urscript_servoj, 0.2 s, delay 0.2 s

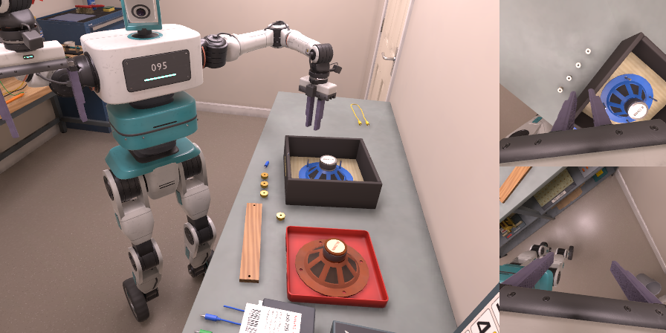R joints -2 119 36 116 -47 103 -139, 297 -326 360, 0 0 -100, 0 -100 0, 128. L joints 76 99 -74 114 -87 91 -69, 319 493 136, 1 0 -100, 99 11 1, 28. Torso joints 401. Base. Camera 1121 -373 717, -67 49 -55, 58 82 2
servoj([-0.0273, 2.0854, 0.6320, 2.0234, -0.8282, 1.8003, -2.4188]) # right
rq_move(0) # right
servoj([1.3290, 1.7314, -1.2946, 1.9821, -1.5218, 1.5816, -1.2003]) # left
rq_move(200) # left
set_torso([0.401])
set_base([0.000, 0.000, 0.0000])

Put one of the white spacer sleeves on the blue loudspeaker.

servoj([-0.0251, 2.0870, 0.6338, 2.0210, -0.8262, 1.8032, -2.4196]) # right
servoj([1.2445, 1.8559, -1.4861, 2.0306, -1.5920, 1.3228, -1.2753]) # left
set_torso([0.400])
set_base([0.000, 0.000, 0.0002])
